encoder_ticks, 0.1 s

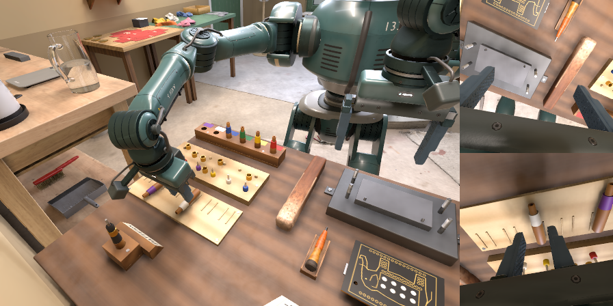R joints 96 29 -112 43 -66 96 21, 567 -315 52, -28 6 -96, -17 -98 -1, 31. L joints 107 18 -88 82 -75 99 -114, 479 43 200, 0 0 -100, 0 -100 0, 110. Torso joints 302. Base. Camera 870 -54 455, -72 -32 -61, -37 93 -5
3141,2384,776,2536,1296,3145,2285,31,3260,2248,1046,2978,1191,3175,746,110,302,0,0,2048

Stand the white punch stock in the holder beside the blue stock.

3137,2369,773,2510,1295,3154,2280,31,3260,2248,1047,2978,1192,3175,746,110,302,0,0,2048
